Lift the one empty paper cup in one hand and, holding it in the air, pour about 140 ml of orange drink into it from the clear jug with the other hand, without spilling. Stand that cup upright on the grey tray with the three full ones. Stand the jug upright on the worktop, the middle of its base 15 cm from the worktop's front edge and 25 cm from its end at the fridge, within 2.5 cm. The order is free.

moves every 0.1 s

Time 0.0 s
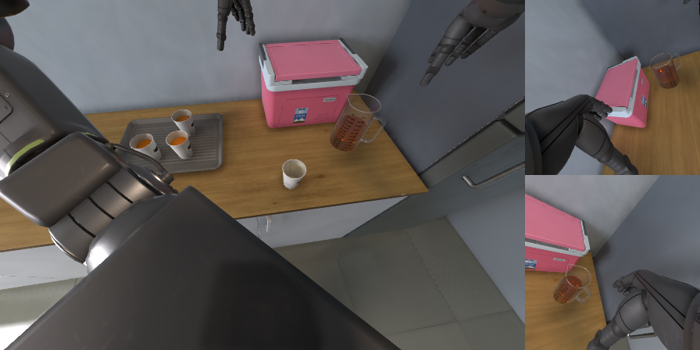C557 R579541336500600500560500580081t513490603i518589604m503590605r489590602l476588586e587497244 L486539365500600500440500420081t513510603i518411604m503410605r489410602l476412586e408515313

R500499498 L500499498
Rt506503501i500503499m500501500
Rt531522501i501508497m500508499r500503499
Rt549548489i503521488m500521494r499511496l498504498
Rt544570472i504527481m500528489r497524487l495508494
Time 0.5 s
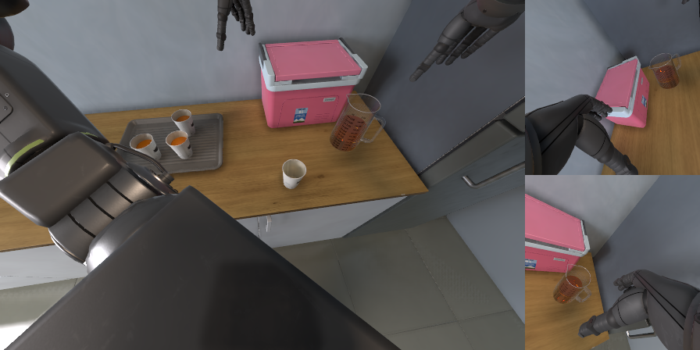C557 R579541336500600500560500580078t541507604i519597601m503598604r489593601l476588585e587497244 L486539365500600500440500420081t513510603i518411604m503410605r489410602l476412586e408515313

Rt511576460i504523481m500526486r496526483l492513488
Rt489555468i502514486m500519486l492512488
Ri501504496m500508493r499507493l495507493
Ri500498501
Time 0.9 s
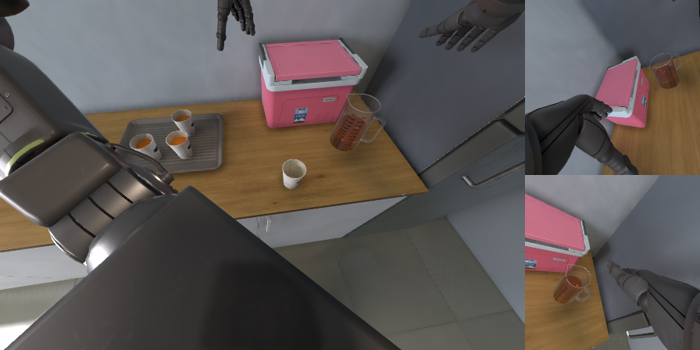C557 R579541336500600500560500580028t554582565i522618584m503626589r486619585l468599576e587497244 L486539365500600500440500420081t513510603i518411604m503410605r489410602l476412586e408515313

Ri499484510m501490507r500496503l499500499
Rt501499501i498464510m501470512r501481511l501493504
Rt503496503i498457502m501456507r502464509l503477507
Rt504496503i498466495m500460500r503458503l505464502
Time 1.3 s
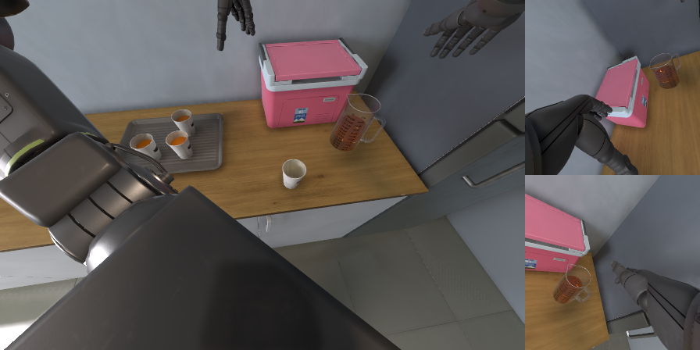C557 R579541336500600500560500580003t551584564i521593596m504606599r486607592l468595580e587497244 L486539365500600500440500420081t513510603i518411604m503410605r489410602l476412586e408515313

Rt503497501m500473493r502468495l504469496
Ri500494496r501483495
Rt501499500
Rr500497498l501497498
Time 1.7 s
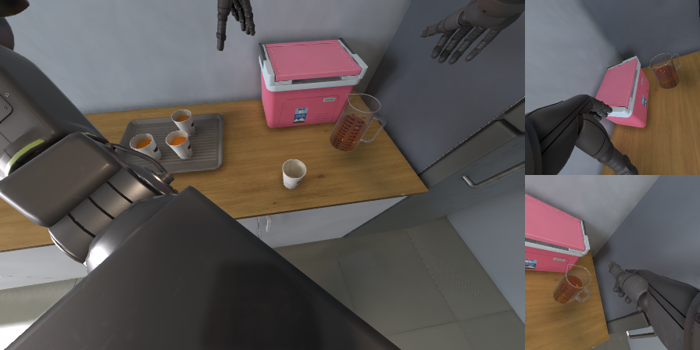C557 R579541336500600500560500580000t554581566i519568588m504571593r489568590l473560578e587497244 L486539365500600500440500420081t513510603i518411604m503410605r489410602l476412586e408515313

Re497498500
Re492493499
R500500498e488490498
R503502500502500502500 L503503497499500498500
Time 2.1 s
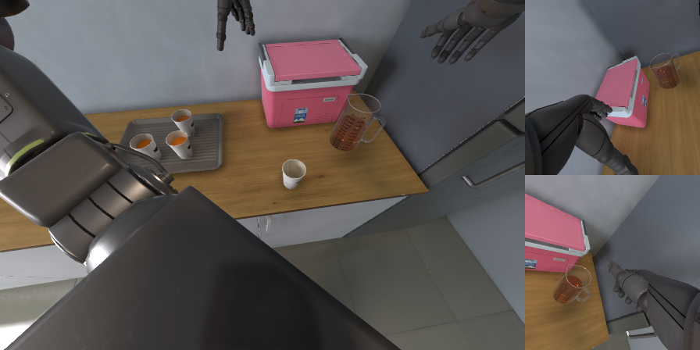C557 R578542336500600500560500580000t554580566i520567588m504571593r489566589l474558577e585495243 L486539365500600500440500420081t513510603i518411604m503410605r489410602l476412586e407516313

R507506503504499506500 L507509496497500495500
R512510506506499510500 L512516495495499492500
R516514509508498513500 L515521494494499489500
R517518510509498516500 L518524493492499487500
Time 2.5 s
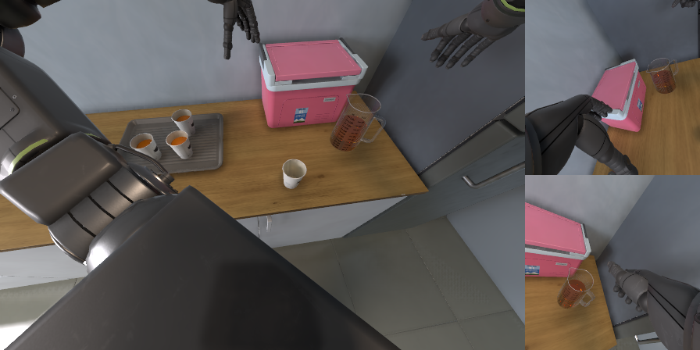C557 R581545339490599506559501581000t554580566i520567588m504571593r489566589l474558577e589498243 L490544364508600495441501420081t513510603i518411604m503410605r489410602l476412586e407519315

R518521511511498517500 L518527492491499485500
R517522511512498518500 L518529491491499484500
R516524510513499518500 L518529491491499483500
R515525509513499518500 L518529491491499483500
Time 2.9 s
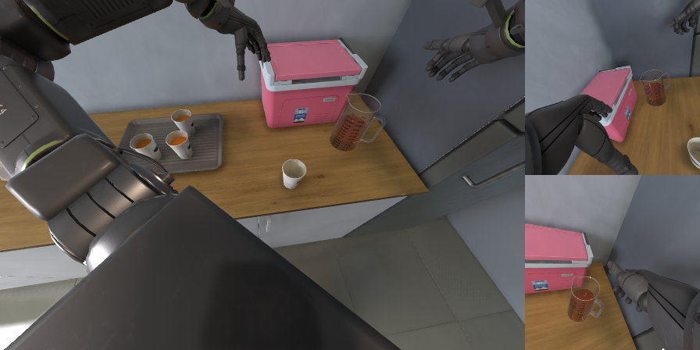C557 R586552344470594518556503582000t554580566i520567588m504571593r489566589l474558577e599507241 L497554362526595485442503419081t513510603i518411604m503410605r489410602l476412586e405530318

R515525509514500518500 L517528490491498483500
R514526509514501518500 L516528490491498484500
R514526509515502517500 L516527489491498484500
R513527508515503517500 L515528489491498483500
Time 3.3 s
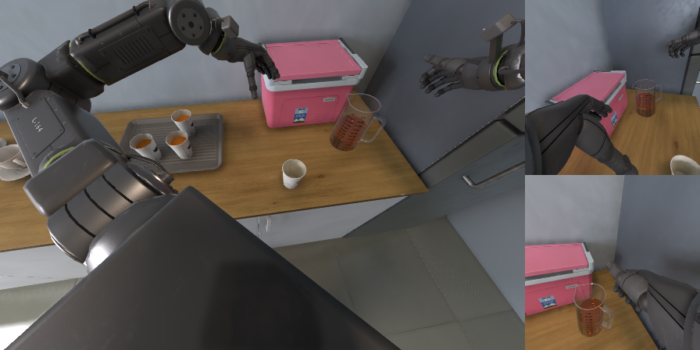C557 R590561348451581532557501582000t554580566i520567588m504571593r489566589l474558577e607519239 L503563359545586476444505417081t513510603i518411604m503410605r489410602l476412586e404549321

R513526507516504516500 L514527488492497483500
R513527507516506515500 L512527488492496483500
R512527506516507514500e505517502 L511526487492496484500
R508528505516507514500e494498512 L509526486492496484500
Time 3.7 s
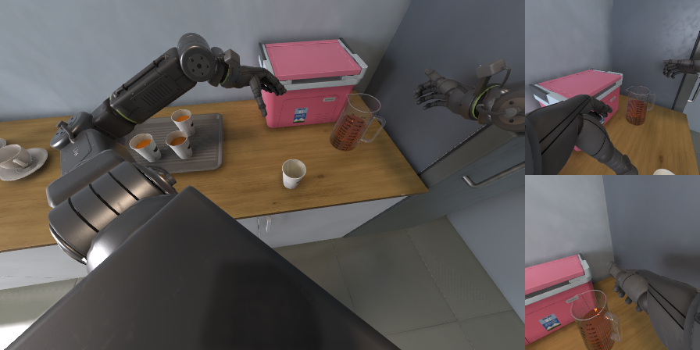C557 R595570352441564549562497579000t554580566i520567588m504571593r489566589l474558577e612528238 L508573355562572470449508414081t513510603i518411604m503410605r489410602l476412586e406573317

R509527505516509513500e487490518 L508525486492495483500
R512525505516512512500 L507525485492495483500
R514524505515514510500 L506524484493494483500
R512524504515514510500e498521514 L506523483493493484500
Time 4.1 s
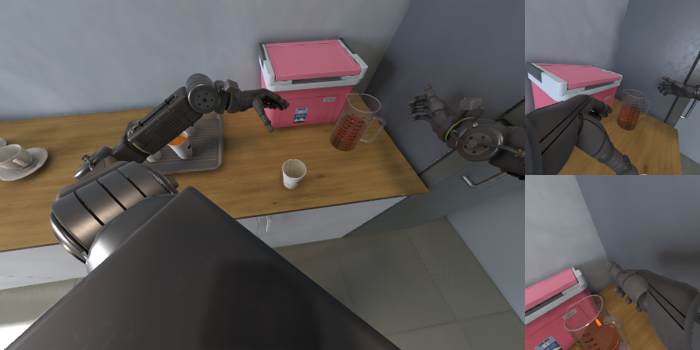C557 R598578354439544566571493570000t554580566i520567588m504571593r489566589l474558577e608527243 L512581350577555468456509411081t513510603i518411604m503410605r489410602l476412586e408589307

R510524503515515509500e502530510 L505523482493493484500
R509524502514516509500e504537509 L505522481493492484500
R507524502513517509500e502537508 L503522480493492485500
R505523502512517508500e501541508 L502521479493491485500
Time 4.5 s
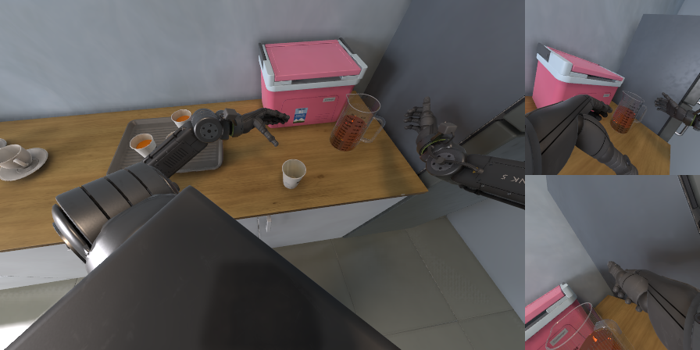C557 R601586356449525582583491555000t554580566i520567588m504571593r489566589l474558577e609538247 L513588344588537471466509406081t513510603i518411604m503410605r489410602l476412586e410602293

R504522501511518508500e500541506 L501520478493491485500
R503520500510518508500e498540505 L501519478493490486500
R502519499510519509500e494539509 L500517477493489486500
R500518498508517508500 L499515479494489488500
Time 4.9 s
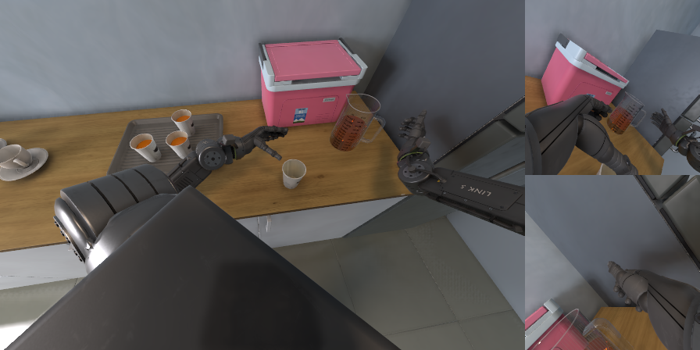C557 R603593358466510593594494535000t554580566i520567588m504571593r489566589l474558577e609551249 L514595338596519480479505402081t513510603i518411604m503410605r489410602l476412586e414610274

R499516498507516507500 L499512481494490489500
R499512498505513506500 L499509485495492492500
R498509498504510504500 L499507488496494494500
R499505498503506503500 L499504492498496496500
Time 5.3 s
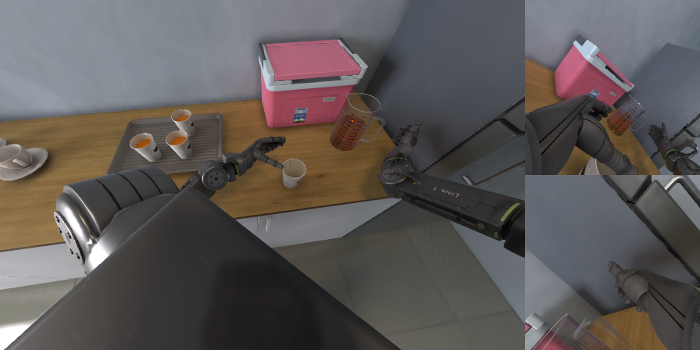C557 R603597357481501598598499519000t554580566i520567588m504571593r489566589l474558577e606558252 L514598333599507490490501401081t513510603i518411604m503410605r489410602l476412586e419613260

hold
R499500499
R499499499500501500500
hold
